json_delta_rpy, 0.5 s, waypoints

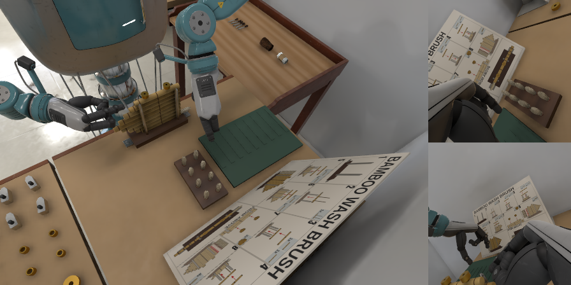R 343 -88 148, 9 97 -24, 99 -7 10, 0, tips 21 44 80, 17 47 124, 6 43 75. L 480 69 122, 3 15 -99, -93 37 3, 42, tips 15 -6 125, 15 -83 126, 6 -43 75. Base. Camera 745 -163 586, -39 39 -84, 60 80 9

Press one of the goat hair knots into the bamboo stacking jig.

{"right": {"position": {"x": -3.6, "y": 24.1, "z": -14.3}, "rotation": {"roll": -0.4, "pitch": 0.1, "yaw": 0.1}, "thumb": {"thumb_x": 0.8, "thumb_y": 0.5, "thumb_z": 0.7}, "index": {"index_x": -0.1, "index_y": 0.0, "index_z": 0.4}, "middle": {"middle_x": 0.1, "middle_y": 0.0, "middle_z": 0.1}}, "left": {"position": {"x": 13.4, "y": -41.8, "z": -35.3}, "rotation": {"roll": 2.5, "pitch": -3.1, "yaw": 11.7}, "grip": 0.16, "thumb": {"thumb_x": 0.0, "thumb_y": -19.3, "thumb_z": 0.1}, "index": {"index_x": 0.0, "index_y": 15.8, "index_z": 0.0}, "middle": {"middle_x": -0.4, "middle_y": 0.1, "middle_z": 0.2}}, "base": {"forward": -0.1, "left": 0.0, "turn_left": 0.0}}
